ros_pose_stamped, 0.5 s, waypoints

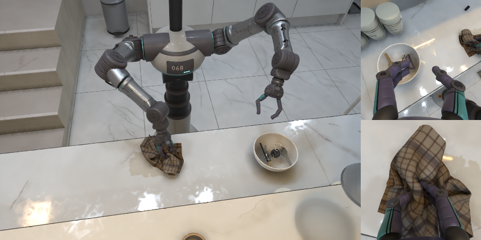R 451 -97 15, 43 9 -90, 32 -95 6, 0, tips 0 -10 96, 8 2 97, -8 2 97. L 449 230 192, 54 -34 -77, -53 -85 0, 34, tips 0 23 96, 8 -22 96, -8 -22 96. Camera 967 -122 863, -62 9 -78, 14 99 0
right_pose: {position: {x: 0.4515, y: -0.0970, z: 0.0153}, orientation: {x: -0.961, y: -0.164, z: -0.224, w: 0.009}}
right_gripper: {position: 0.0004}
right_thumb: {thumb_x: 0.0000, thumb_y: -0.0098, thumb_z: 0.0965}
right_index: {index_x: 0.0076, index_y: 0.0018, index_z: 0.0975}
right_middle: {middle_x: -0.0076, middle_y: 0.0020, middle_z: 0.0968}
left_pose: {position: {x: 0.4490, y: 0.2304, z: 0.1916}, orientation: {x: 0.904, y: -0.259, z: 0.327, w: 0.096}}
left_gripper: {position: 0.0336}
left_thumb: {thumb_x: 0.0000, thumb_y: 0.0229, thumb_z: 0.0958}
left_index: {index_x: 0.0076, index_y: -0.0220, index_z: 0.0962}
left_middle: {middle_x: -0.0076, middle_y: -0.0219, middle_z: 0.0963}

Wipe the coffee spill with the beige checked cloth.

right_pose: {position: {x: 0.4459, y: -0.1772, z: 0.0130}, orientation: {x: -0.972, y: -0.076, z: -0.223, w: -0.013}}
right_gripper: {position: 0.0000}
right_thumb: {thumb_x: 0.0000, thumb_y: 0.0181, thumb_z: 0.0763}
right_index: {index_x: 0.0076, index_y: -0.0213, index_z: 0.0813}
right_middle: {middle_x: -0.0076, middle_y: -0.0202, middle_z: 0.0817}
left_pose: {position: {x: 0.4492, y: 0.2300, z: 0.1915}, orientation: {x: 0.904, y: -0.259, z: 0.327, w: 0.096}}
left_thumb: {thumb_x: 0.0000, thumb_y: 0.0225, thumb_z: 0.0961}
left_index: {index_x: 0.0076, index_y: -0.0222, index_z: 0.0962}
left_middle: {middle_x: -0.0076, middle_y: -0.0220, middle_z: 0.0962}
